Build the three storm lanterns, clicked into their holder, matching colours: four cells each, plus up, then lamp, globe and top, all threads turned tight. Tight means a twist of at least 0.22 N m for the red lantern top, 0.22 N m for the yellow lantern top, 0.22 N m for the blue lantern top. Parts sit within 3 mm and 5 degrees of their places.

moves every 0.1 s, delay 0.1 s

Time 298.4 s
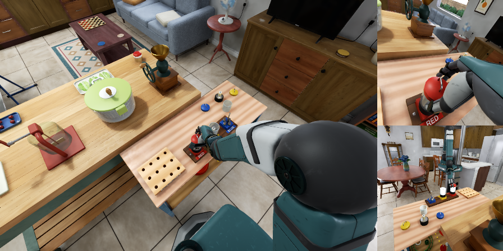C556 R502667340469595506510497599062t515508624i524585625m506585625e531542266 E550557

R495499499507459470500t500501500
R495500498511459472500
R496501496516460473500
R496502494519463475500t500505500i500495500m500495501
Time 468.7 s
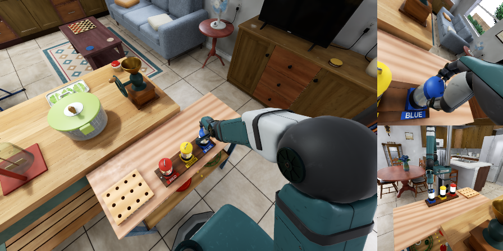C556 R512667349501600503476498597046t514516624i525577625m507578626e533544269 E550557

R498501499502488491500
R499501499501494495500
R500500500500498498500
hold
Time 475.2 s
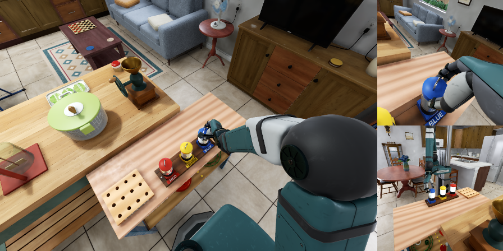C556 R512667349461591514531499595045t512517624i523578626m505575624e535544270 E550557

R502501502499498497500t505515498i499492499m501493499
Rt500499500i500501500m501501500
R503501501t500497500i499503500m500503500
Rt500496499i499505500m500505500
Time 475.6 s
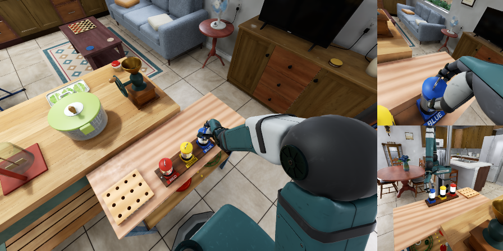C556 R512667349463592512528499596049t512514624i524579626m505577624e535544270 E550557

Rt502490500i500510500m500511501
R501499500t502492500i500508499m501511501
R501497500t502498500i500500499m501506501
R500493500t501503500m501498500
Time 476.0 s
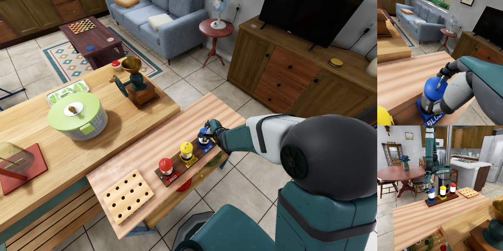C556 R513667349463592512529499596066t514506624i523588626m505587625e535544270 E550557

R500490500500499499500m500495500
R499489500499494495500m500496500
R498490501498489490500
R498493501498485487500
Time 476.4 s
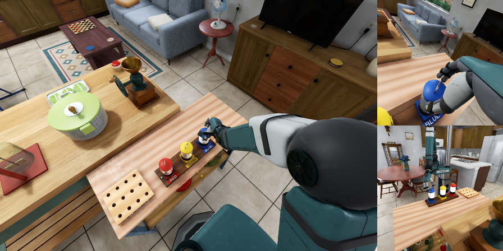C556 R513663349466593511526498597060t514509624i523585625m506584625e535542267 E550557

R498495501499482485500i501499500
R497496501500480484500
R497497500501480484500
R497498500501483487500
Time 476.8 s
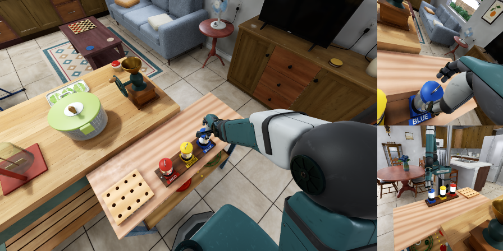C556 R513661349485599503499497600060t514509624i524584625m506584625e535541265 E550557

R497498500501487491500t501507500i500494500m500494500
R499499500501493495500t501511500m500490500
R500500500t500505500i500495500m500495500
Rt500504500i500495500m500495500
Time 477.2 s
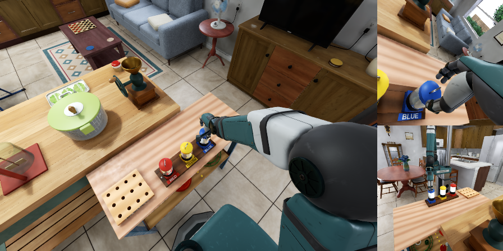C556 R512660350499600503479497598049t515515624i524579625m506578625e534541265 E550557

Rt500503500i500495500
Rt501512498i499494499m500494498
Rt500502500i500498500m500499500
Rt501514497i499493499m500493498
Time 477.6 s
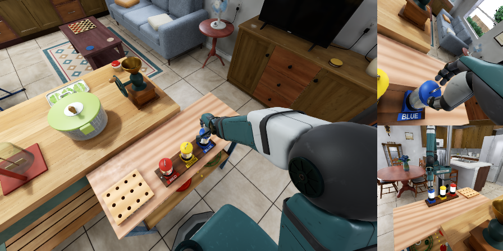C556 R512660350499600503479497598037t515521624i524573625m506573625e534541265 E550557

Rt499496501i500501501m500502501
hold
hold
hold
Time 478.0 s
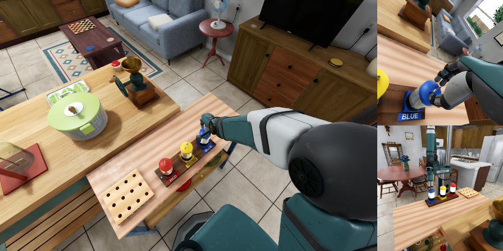C556 R512660350499600503479497598033t515524624i524572625m506572625e534541265 E550557

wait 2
R500501500
R500504500
R500507500
R500509500
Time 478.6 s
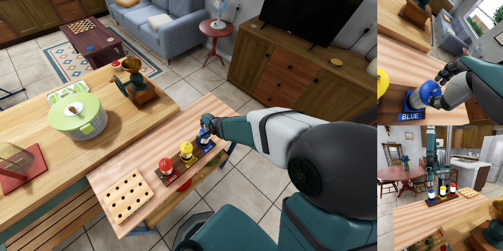C556 R512661350499600503479497598038t515521624i524573626m506573625e534542266 E550557

R500511500
R500514499
R500518499t501501501
R500521499i500499500
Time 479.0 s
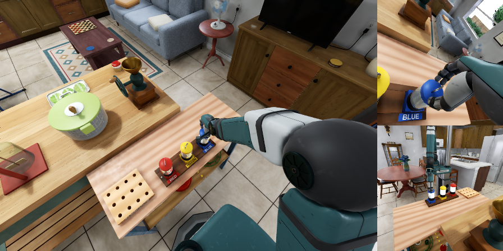C556 R512663351499600504479496598040t514519624i524573626m506575625e534543268 E550557

R501523499t501507500i500496499m500497500
R501524499
hold
hold
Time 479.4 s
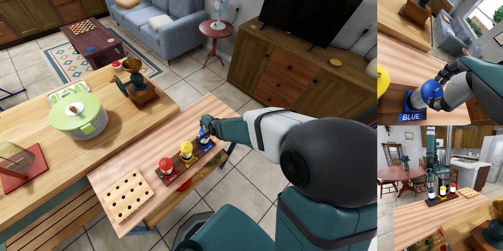C556 R512664351499600504479496598041t515518624i524573625m506575624e533543270 E550557

R500520499
R500517499
R500512499
R500507499
R500504499
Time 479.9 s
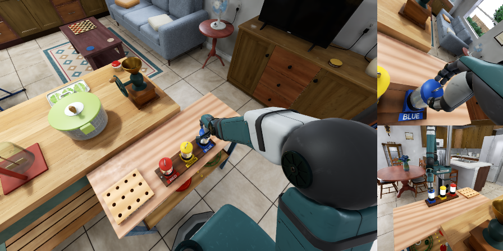C556 R512663351499600503479497598040t515519624i524573625m506575624e534543268 E550557

R500502499t501505500i500498500m500498500
Rt500501500i500499500m500499500
Rt500498500i500502500m500501500
Rt500496500i500504500m500504500
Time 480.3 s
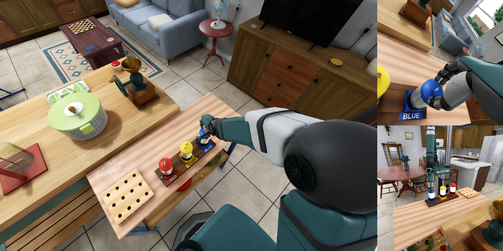C556 R512663350499600503479497598040t515519624i524573625m506575625e534542267 E550557

Rt500494500i500506500m500506500
Rt500489500i500512500m500508500
Rt500489500i500509500
Rt500493500
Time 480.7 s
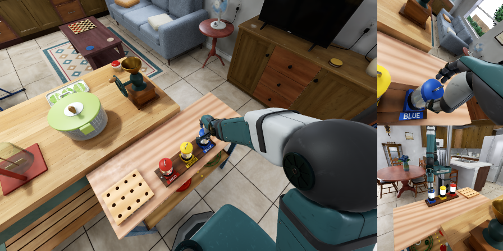C556 R512663349499600503479497598057t515511624i524582625m506582625e534542267 E550557

Rt500499500
Rt500502500m500501500
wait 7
R500503500
R500506500499500500500
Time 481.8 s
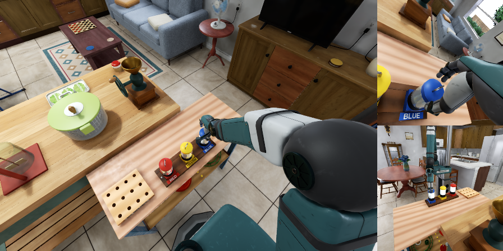C556 R512664349499600503479497598062t515508624i524585625m506585625e534543267 E550557

R500507500
R500506500499500500500t500506500i500494500m500495500
R501504500
R501503500i500495500m500495500
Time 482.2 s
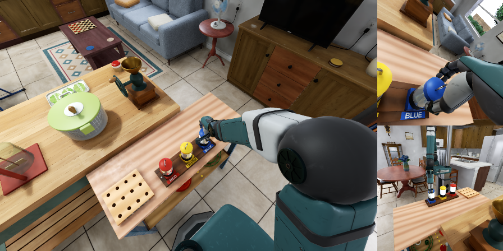C556 R512666350499600502479498598056t515511624i524582625m506582625e533544269 E550557

Rt501505500i499498500
Rt502524496i498488499m500490498
Rt504542488i498479496m500481494
R500500500t504544485i498477495m499480493
R500498500t503539488i498479496m499481495
R500496501t502531492i498483497m500485496
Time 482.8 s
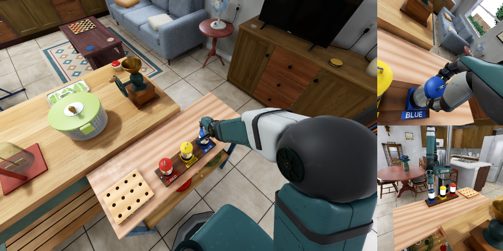C556 R512667349500600502479498598047t515516624i524578625m506578625e533544269 E550557

Rt501523495i498487498m500489497
R501496501500500500500t501516497i499491499m501493498
Rt500512498i499493499m500495499
R500497500t500509499i499495500m500496499
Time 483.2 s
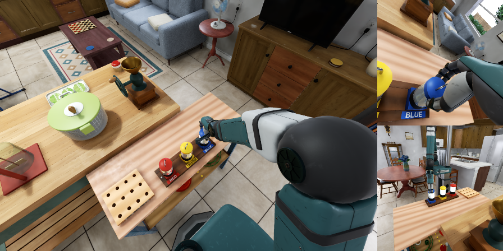C556 R512666349500600501479499598048t515515624i525578625m506578625e533544269 E550557

Rt500506500i499496500m500498500
R500499500t500503500i500499500m500499500
R501501500t501500500i500501500m500501500
R501501499t500498500i500503500m500503500
Rt500496500i500505500m500505500
Rt500493500i500508500m500507500
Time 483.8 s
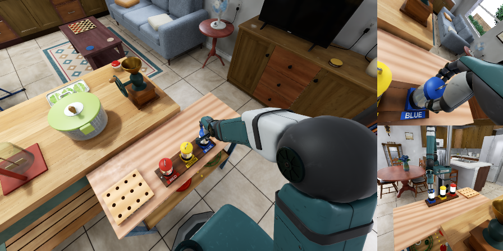C556 R512667350500600502479498598054t515512625i525581626m506580625e533544269 E550557

R500500500i500507500m500506500
R500493500t500485500i499516500m500516500
R500484499i499512500
R500477499
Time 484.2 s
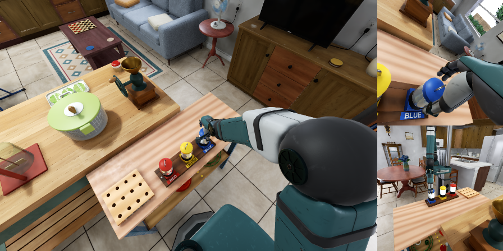C556 R512664350500600502479498598081t515499625i524596626m506593626e533544268 E550557

R501474497
R503475487
R506477474499500500500
R509480461
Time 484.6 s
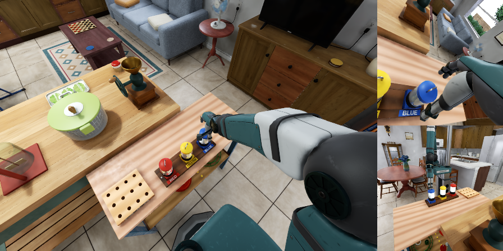C556 R513654345500600501479498598090t515494625i524599626m506599625e535538260 E550557

R511484455499500500500
R509489463
R505494477498500500500
R502498490
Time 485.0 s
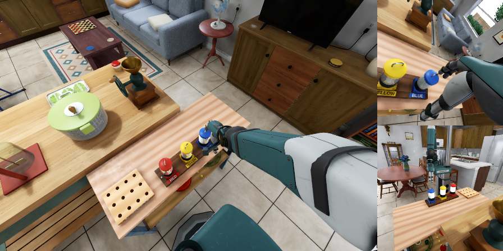C556 R517648330500600501479499598090t515494625i524599626m506599625e539531244 E550557

hold
R500500500500500500500
hold
hold
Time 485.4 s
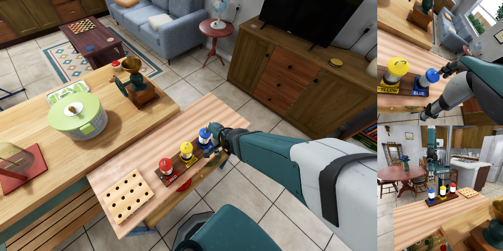C556 R517647328500600500480500598090t515494625i524599626m506599625e539530241 E550557

hold
hold
hold
hold
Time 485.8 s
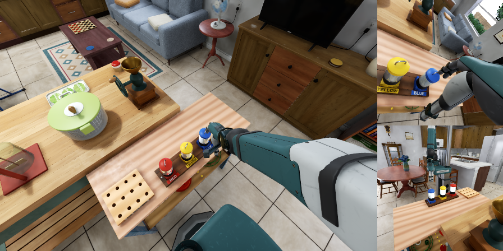C556 R517647328500600500480500598090t515494625i524599626m506599625e539530241 E550557

hold
hold
hold
hold
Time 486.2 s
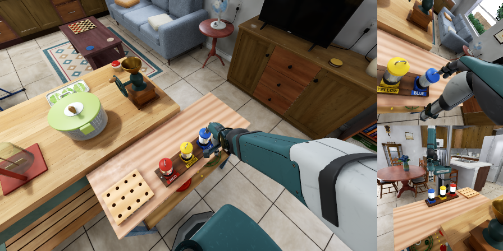C556 R517647328500600500480500598090t515494625i524599626m506599625e539530241 E550557

done
